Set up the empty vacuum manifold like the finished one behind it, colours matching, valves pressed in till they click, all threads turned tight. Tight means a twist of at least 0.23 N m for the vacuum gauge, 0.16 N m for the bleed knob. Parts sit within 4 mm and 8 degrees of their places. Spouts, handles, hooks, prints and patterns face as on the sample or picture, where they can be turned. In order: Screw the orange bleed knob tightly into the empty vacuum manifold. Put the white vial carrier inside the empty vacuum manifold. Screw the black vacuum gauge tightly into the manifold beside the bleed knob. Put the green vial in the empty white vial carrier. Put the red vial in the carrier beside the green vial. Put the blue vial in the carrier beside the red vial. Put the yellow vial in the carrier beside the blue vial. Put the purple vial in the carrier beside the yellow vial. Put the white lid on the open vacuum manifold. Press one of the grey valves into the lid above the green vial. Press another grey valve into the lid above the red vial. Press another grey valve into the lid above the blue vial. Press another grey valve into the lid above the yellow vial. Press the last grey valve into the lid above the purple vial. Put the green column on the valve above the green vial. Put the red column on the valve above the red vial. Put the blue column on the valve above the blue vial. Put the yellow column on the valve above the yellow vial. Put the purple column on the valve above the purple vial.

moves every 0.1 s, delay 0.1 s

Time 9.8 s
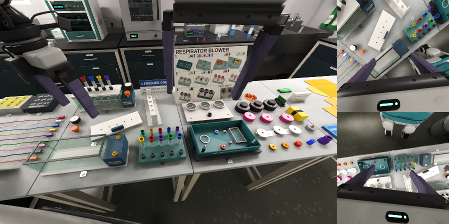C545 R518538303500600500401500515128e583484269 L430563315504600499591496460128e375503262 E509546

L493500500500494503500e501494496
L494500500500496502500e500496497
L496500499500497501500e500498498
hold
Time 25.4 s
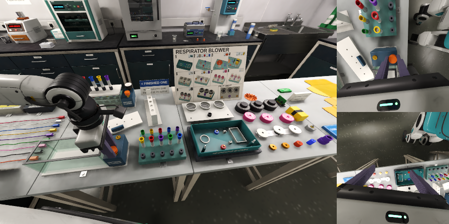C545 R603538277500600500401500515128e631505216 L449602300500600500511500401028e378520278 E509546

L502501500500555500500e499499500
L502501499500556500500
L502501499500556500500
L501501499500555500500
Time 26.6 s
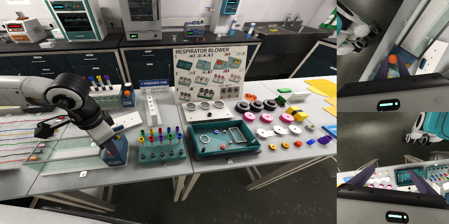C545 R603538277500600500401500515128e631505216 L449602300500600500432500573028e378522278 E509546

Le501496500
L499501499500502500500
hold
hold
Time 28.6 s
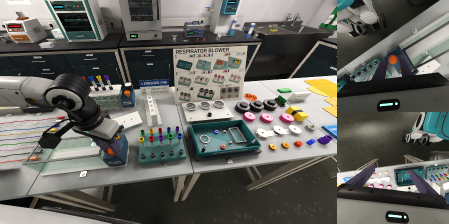C545 R603538277500600500401500515128e631505216 L449602299500600500402500519038e378522278 E509546

L500500500500445500500e501496500
L500500500500445500500
L500500500500445500500
L500500500500445499500
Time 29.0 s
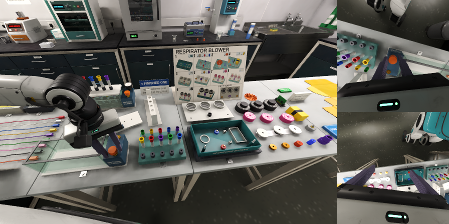C545 R603538277500600500401500515128e631505216 L449602299500600500420500440038e378521279 E509546

L500500500500445499500e501498499
L500500500500446500500
L500500500500446500500
L500500500500445500500
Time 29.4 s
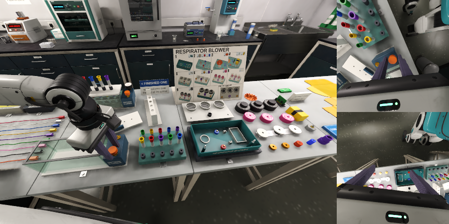C545 R603538277500600500401500515128e631505216 L449602299500600500491500400038e378520278 E509546

L500500500500445500500e500498500
L500500500500445500500
L500500500500445500500
L500500500500445500500e501497500
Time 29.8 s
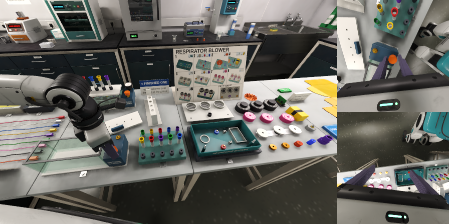C545 R603538277500600500401500515128e631505216 L449602299500600500567500426038e378520278 E509546

L500500500500446500500
L500500500500446500500
L500500500500445500500e501497500
L500500500500445500500
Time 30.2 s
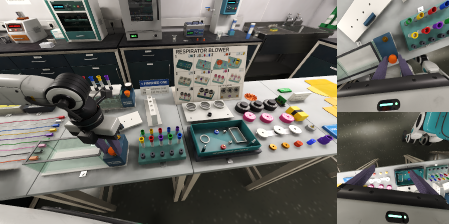C545 R603538277500600500401500515128e631505216 L449602299500600500600500500038e378520278 E509546

L500500500500445500500
L500501500500445500500
L500500500500445500500e501497500
L500500500500446500500
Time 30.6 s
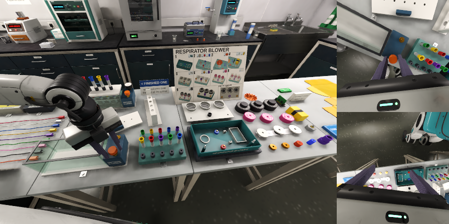C545 R603538277500600500401500515128e631505216 L449602299500600500567500574038e378520278 E509546

L500500500500447501500
L500500500500464501500
L500500500500486500500
hold
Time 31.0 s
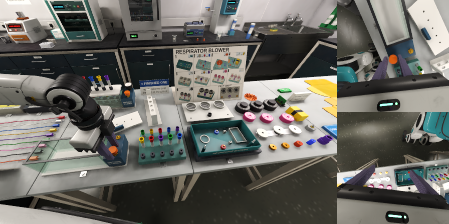C545 R603538277500600500401500515128e631505216 L449602299500600500502500600038e379519279 E509546

L500500500500500500483
hold
hold
hold
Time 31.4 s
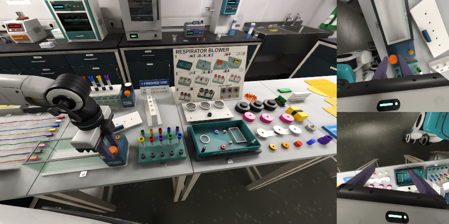C545 R603538277500600500401500515128e631505216 L449602300500600500500500600030e378519278 E509546

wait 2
L500500499500501500500
L500500499500519500490
L500500499500541500500e501499500
L500500499500552500500
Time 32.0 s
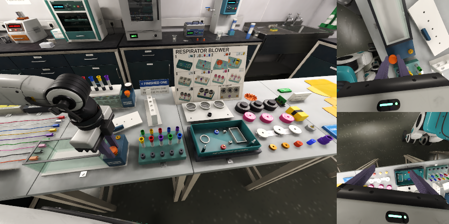C545 R603538277500600500401500515128e631505216 L449602299500600500511500599028e378519278 E509546

L500500499499555500500
L500500499499555500500e500500500
L500500499500555500500
L500500500500555500500
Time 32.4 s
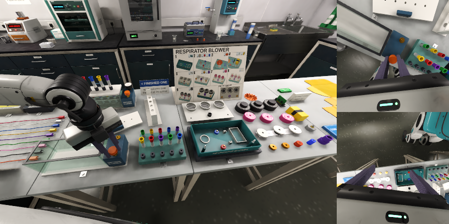C545 R603538277500600500401500515128e631505216 L449602300500600500580500560028e378519278 E509546

L500500500499555500500e500500501
L500500500500554500500
L500500500500554500500
L500500500500555500500e501500500
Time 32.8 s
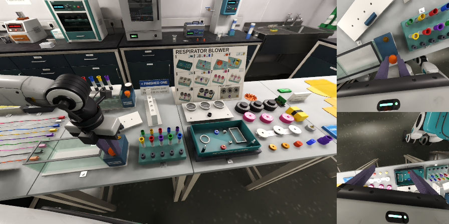C545 R603538277500600500401500515128e631505216 L449602300500600500598500482028e378520278 E509546

L500500500500555500500
L501500500500555500500
L501500499500555500500e501500501
L501500499500555500500
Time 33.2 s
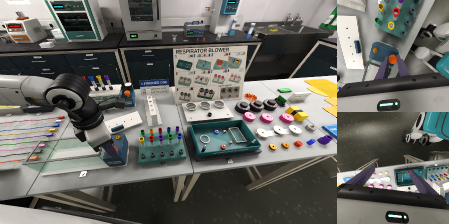C545 R603538277500600500401500515128e631505216 L449602300500600500553500415028e378521278 E509546

L501500499500555500500
L501500499500555500500e501500501
L501500499500555500500
L501500499500555500500
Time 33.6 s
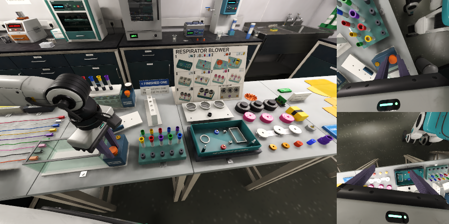C545 R603538277500600500401500515128e631505216 L449602300500600500473500404028e378521278 E509546

L501500499500555500500e499501500
L501500499500555500500
L501500499500555500500e499500500
L501500499500555500500
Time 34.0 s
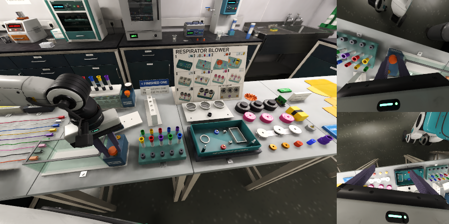C545 R603538277500600500401500515128e631505216 L449602300500600500411500455028e378521279 E509546

L501500499500555500500e499500500
L500500499500555500500
L500500499500555500500e501498500
L500500499500555500500
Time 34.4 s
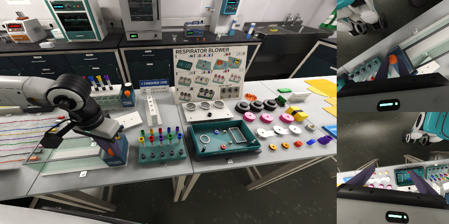C545 R603538277500600500401500515128e631505216 L449602300500600500407500536028e378522279 E509546

L500500499500554500500
L500500499500536500500
L500500499500514500500
hold
